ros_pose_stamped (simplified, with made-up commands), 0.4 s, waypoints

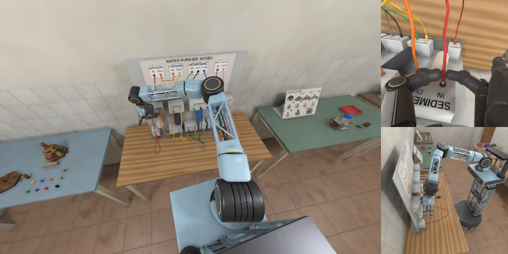R 790 284 1156, 22 -14 -97, 7 99 -13, 7, tips 0 -18 158, 30 108 170, 0 13 160, -30 94 176. Base. Head -16 50. Camera 14 182 1894, 62 -18 -77, -28 -96 0
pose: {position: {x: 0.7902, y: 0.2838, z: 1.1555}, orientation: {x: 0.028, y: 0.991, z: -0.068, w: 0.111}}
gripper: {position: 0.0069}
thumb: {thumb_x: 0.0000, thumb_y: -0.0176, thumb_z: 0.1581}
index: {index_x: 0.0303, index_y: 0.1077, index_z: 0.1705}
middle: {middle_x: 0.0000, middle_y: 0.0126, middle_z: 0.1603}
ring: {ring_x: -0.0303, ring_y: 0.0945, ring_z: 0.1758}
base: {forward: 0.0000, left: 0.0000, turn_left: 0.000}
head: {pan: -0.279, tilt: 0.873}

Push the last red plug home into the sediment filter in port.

pose: {position: {x: 0.7920, y: 0.2836, z: 1.1541}, orientation: {x: 0.026, y: 0.990, z: -0.066, w: 0.120}}
gripper: {position: 0.0000}
thumb: {thumb_x: 0.0000, thumb_y: -0.0005, thumb_z: 0.1467}
index: {index_x: 0.0303, index_y: 0.1080, index_z: 0.1707}
middle: {middle_x: 0.0000, middle_y: -0.0149, middle_z: 0.1408}
ring: {ring_x: -0.0303, ring_y: 0.0945, ring_z: 0.1757}
